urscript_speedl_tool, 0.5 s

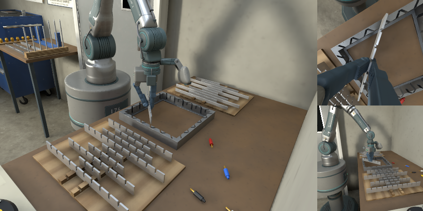R -12 389 727, 1 100 -1, 99 -1 11, 3. Base. Camera 1273, 3 47 88, 100 -6 0

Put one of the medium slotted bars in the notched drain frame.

speedl(in_tool([-0.005, 0.000, 0.019, -0.01, -0.03, 0.01]), a=5)
rq_move(255)
set_base([0.000, 0.000, 0.000])
